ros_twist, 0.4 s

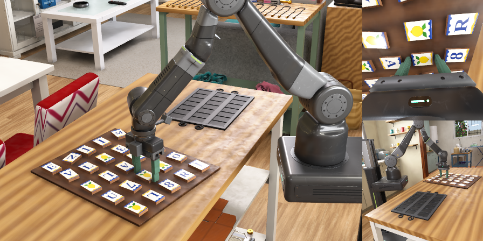R 565 67 24, 0 0 -100, -79 61 0, 63. Camera 353 1395 834, 7 -90 -43, -100 -7 -2

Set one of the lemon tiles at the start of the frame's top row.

twist: {linear: {x: -0.001, y: 0.000, z: 0.000}, angular: {x: 0.00, y: 0.00, z: 0.02}}
gripper: {position: 0.041}
